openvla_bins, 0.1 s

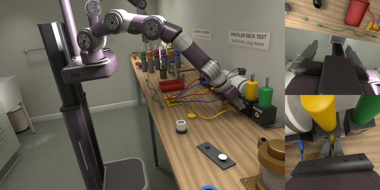R 417 44 803, 69 64 34, 13 35 -93, 14. L 21 -369 1267, 13 92 37, 13 35 -93, 94. Base. Camera 1293, -13 -92 -36

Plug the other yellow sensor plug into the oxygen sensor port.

128 128 128 128 128 128 0 128 128 128 128 128 128 255 128 128 128
